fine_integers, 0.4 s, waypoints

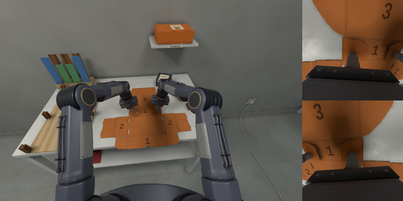R 628 -42 20, -1 17 -99, 9 -98 -17, 0. L 611 126 20, 1 -17 -98, 10 -98 17, 0. Base. Head 0 45. Camera 56 0 689, 70 0 -71, 0 -100 0
62801,-4235,1994,-29653,-1416,96,0,61140,12551,2002,29635,1471,82,0,0,0,0,-1,7869

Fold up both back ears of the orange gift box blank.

62650,-7420,7233,-29356,-1398,188,0,60306,15683,7272,29324,1460,127,35,5,61,-2,182,7898
